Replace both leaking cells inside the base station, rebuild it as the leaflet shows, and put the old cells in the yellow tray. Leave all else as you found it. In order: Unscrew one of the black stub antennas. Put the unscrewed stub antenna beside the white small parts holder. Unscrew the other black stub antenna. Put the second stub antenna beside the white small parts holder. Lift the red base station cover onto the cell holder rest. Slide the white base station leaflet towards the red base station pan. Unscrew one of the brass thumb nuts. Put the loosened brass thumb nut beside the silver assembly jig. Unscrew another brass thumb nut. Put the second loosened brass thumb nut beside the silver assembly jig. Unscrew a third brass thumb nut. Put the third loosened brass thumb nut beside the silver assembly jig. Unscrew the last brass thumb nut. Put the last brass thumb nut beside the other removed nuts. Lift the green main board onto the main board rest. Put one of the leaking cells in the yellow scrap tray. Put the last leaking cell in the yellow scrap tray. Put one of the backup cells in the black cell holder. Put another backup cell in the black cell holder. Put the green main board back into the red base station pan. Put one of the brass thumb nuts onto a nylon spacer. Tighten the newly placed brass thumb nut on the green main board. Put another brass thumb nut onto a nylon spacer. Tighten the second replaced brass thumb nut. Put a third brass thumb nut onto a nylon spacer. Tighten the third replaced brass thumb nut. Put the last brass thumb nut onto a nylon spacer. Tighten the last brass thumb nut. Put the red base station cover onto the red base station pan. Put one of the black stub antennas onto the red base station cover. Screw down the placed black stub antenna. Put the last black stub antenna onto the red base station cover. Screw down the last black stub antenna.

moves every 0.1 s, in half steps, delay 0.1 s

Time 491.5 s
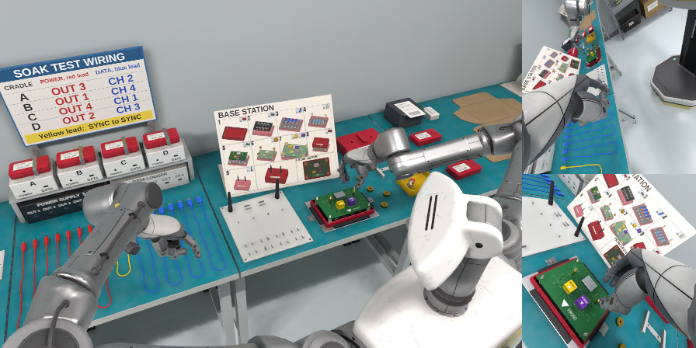C540 R572719507502600500428501569030t515528634i526574635m507574635r489545567e671646465 L443686401488599492420486441000t527415602i531381631m506456570r489459563e433620307

R562498518500436503500r500498504
R561502516500440500500
R563506517500442500500
R563508517500442500500
R561516513497452500500
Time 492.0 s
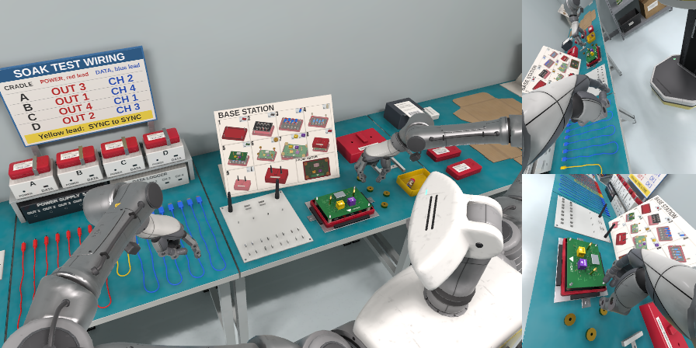C540 R591720512500600501401500514030t515527634i526574635m507574635r489543571e679640457 L443686401488599492420486441000t527415602i531381631m506456570r489459563e433620307

R557528512497466500500
R551540511497482500500
R546544510499492498500
R536540507
R528530506
